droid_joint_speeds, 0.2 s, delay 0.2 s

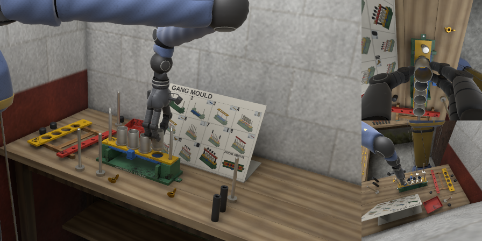R joints 92 52 -115 114 -69 -8 -36, 647 -320 168, 0 0 -100, -99 -11 0, 31, tips 0 -26 175, 15 27 177, -15 27 177. Torso joints 888. Base. Camera -564 -1238 860, 76 52 -39, 58 -81 6

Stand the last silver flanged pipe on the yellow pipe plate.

[-0.01, 0.00, 0.00, 0.00, 0.00, 0.00, 0.00, 0.89, 0.000, 0.000, 0.000, 0.000, 0.000, 0.000, 0.000, 0.000, 0.000, 0.000, 0.000, 0.000, 0.00]
